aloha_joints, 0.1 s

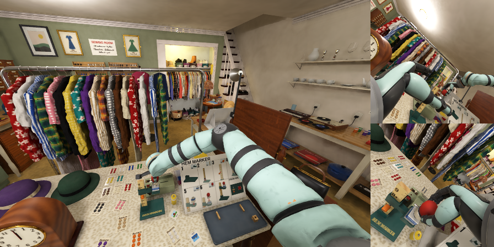R joints 95 36 -111 84 73 -58 116, 582 -106 254, 3 4 -100, 98 -19 2, 31, tips 12 18 104, 20 61 105, 5 61 105. L joints -11 42 -26 104 -1 43 92, 348 182 266, 21 -96 17, -92 -25 -30, 81, tips 13 10 103, 18 -89 104, 3 -89 105. Torso joints 373. Base. Camera 88 -39 779, 82 -40 -41, -43 -90 1
[-0.196, 0.733, -0.460, 1.822, -0.021, 0.754, 1.607, 1.00, 0.013, 0.010, 0.103, 0.018, -0.089, 0.104, 0.003, -0.089, 0.105, 1.661, 0.636, -1.943, 1.464, 1.270, -1.010, 2.033, 0.38, 0.012, 0.018, 0.104, 0.020, 0.061, 0.105, 0.005, 0.061, 0.105, 0.373, 0.000, 0.000, 0.000]

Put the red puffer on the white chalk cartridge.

[-0.196, 0.733, -0.460, 1.822, -0.021, 0.754, 1.607, 1.00, 0.013, 0.010, 0.103, 0.018, -0.089, 0.104, 0.003, -0.089, 0.105, 1.649, 0.629, -1.943, 1.457, 1.255, -1.007, 2.041, 0.20, 0.015, 0.041, 0.097, 0.018, 0.048, 0.102, 0.005, 0.051, 0.102, 0.373, 0.000, 0.000, 0.000]
